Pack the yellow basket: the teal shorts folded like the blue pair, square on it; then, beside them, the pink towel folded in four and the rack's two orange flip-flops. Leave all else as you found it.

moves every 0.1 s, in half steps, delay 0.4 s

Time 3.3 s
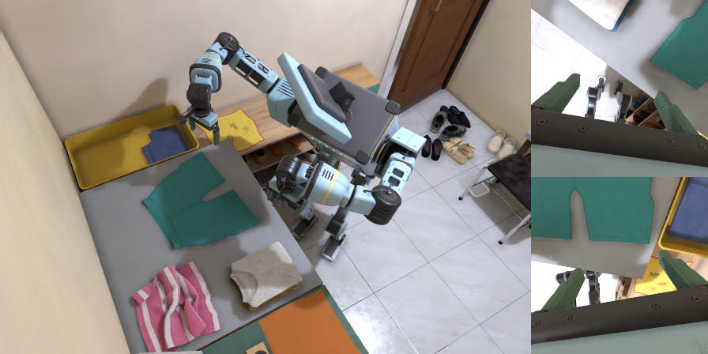C553 R451798520499600500419499558110e466751595 L527807448500600501419500559110e600765426

hold
B500500495
B500500484
B500500468
B500500454
B500500442
B500500435
B500500431
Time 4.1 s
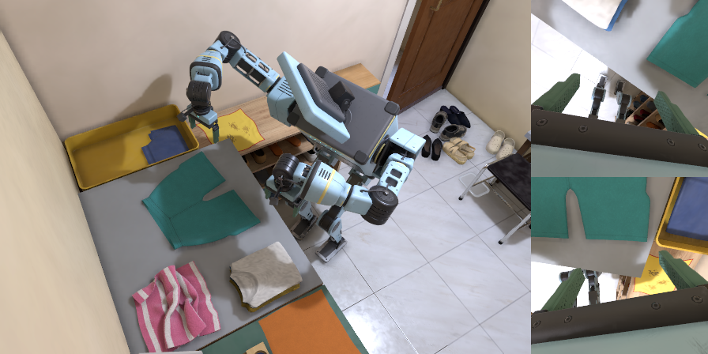C553 R450798524499600500420499561110e467751598 L524807450500600501421500561110e598765426

B500500431
B500500436
B500500444
B500500456
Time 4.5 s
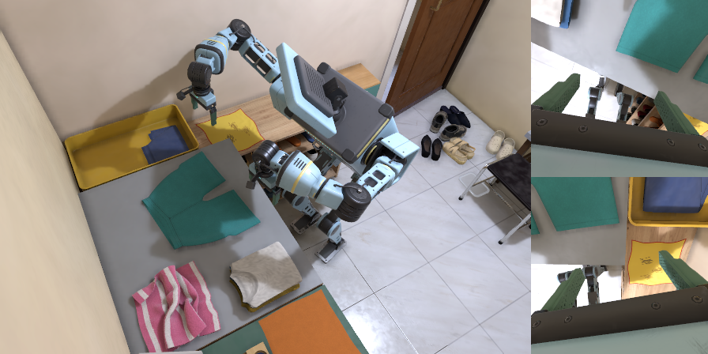C553 R448798551499600500433499574110e476751619 L507807465500600501433500574110e577765428

B500500471
B500500487
hold
hold
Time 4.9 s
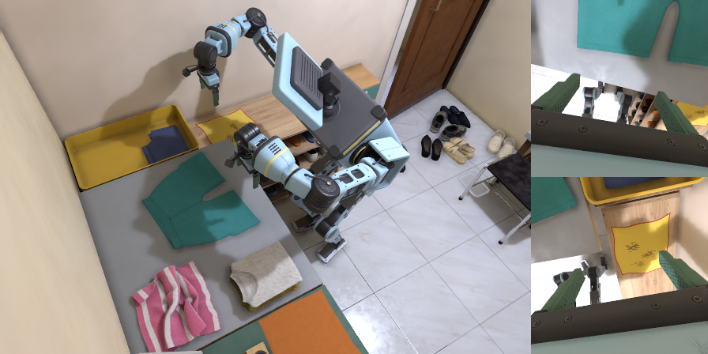C553 R451798579499600500448500585110e492751641 L493807484501600500448500585110e553765434

B502501499
B511503495
B524507491
B538511488
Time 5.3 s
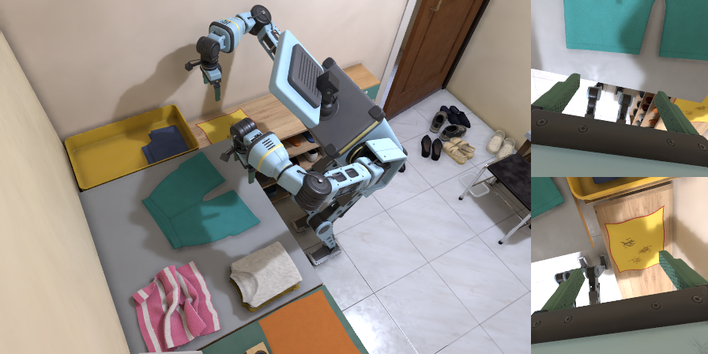C553 R452798584499600500451499587110e497751647 L490807487501600500451500587110e547765437

B548514485
B555516483
B557517482
B554516483
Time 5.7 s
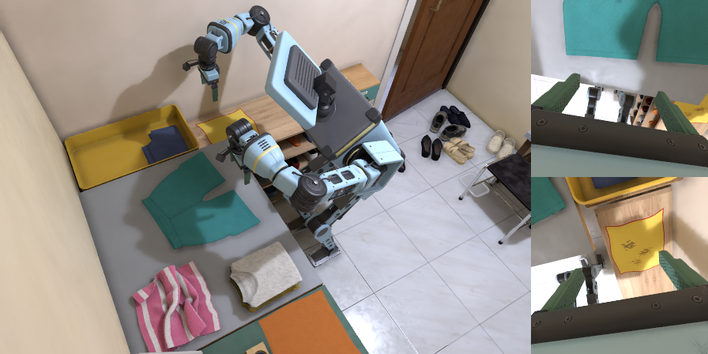C553 R448797582499600500452500588110e495751644 L485807485500600500453500588110e542765434

B548514484
B539512487
B527508491
B513504496
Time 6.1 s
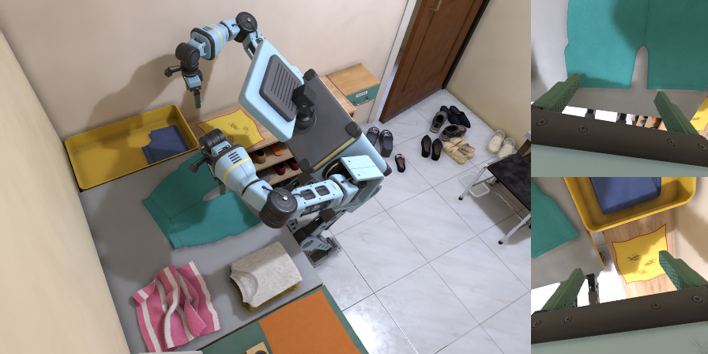C553 R434798573499600500456499590110e483751633 L466807474501600501457500590110e520765420

hold
hold
hold
hold
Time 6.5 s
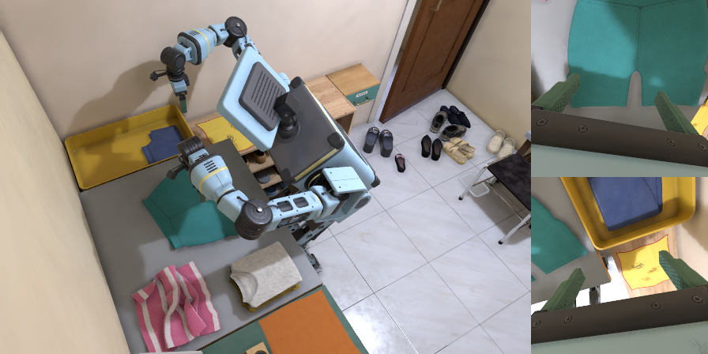C553 R421798565500600501460499592110e473751624 L449808465501600501460500592110e502765410

hold
hold
hold
L495512488500514500495
